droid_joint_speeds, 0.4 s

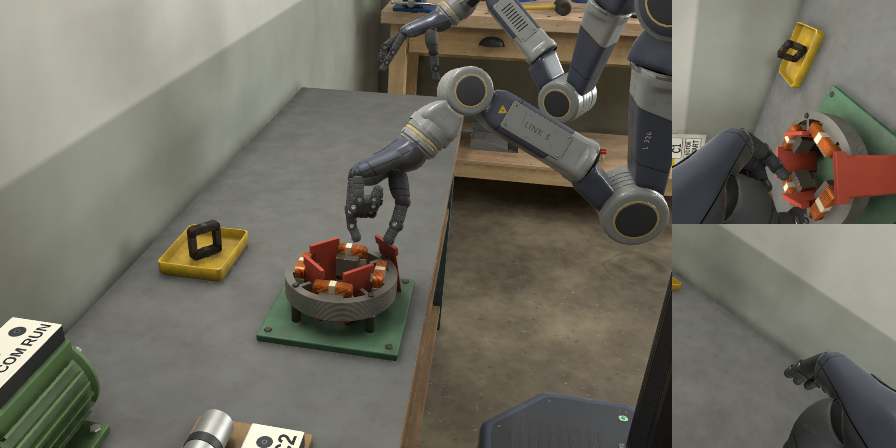R joints 44 24 -13 106 39 -92 -20, 487 -315 1001, 13 19 -97, 98 14 16, 96, tips 15 -12 123, 21 106 124, 4 106 125, -13 107 122, -28 104 102. L joints -33 7 38 113 -25 -78 -22, 451 315 930, -3 52 -86, -100 0 4, 18, tips 15 -24 124, 15 -70 126, 7 -43 74, -10 -40 66, -21 -39 59. Torso joints 638. Base. Camera 307 1178 1394, 20 -87 -46, -97 -23 1

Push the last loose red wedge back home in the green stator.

[0.00, 0.00, 0.00, 0.00, 0.00, 0.00, 0.00, 0.00, 0.000, 0.000, 0.000, 0.000, 0.000, 0.000, 0.000, 0.000, 0.000, 0.000, 0.000, 0.000, 0.000, 0.000, 0.000, -0.29, 0.32, 0.06, -0.28, -0.72, -0.33, 0.55, 0.81, 0.000, 0.000, 0.000, 0.000, 0.000, 0.000, 0.000, 0.000, 0.000, 0.000, 0.000, 0.000, 0.000, 0.000, 0.000, 0.001, 0.000, 0.000, 0.000]
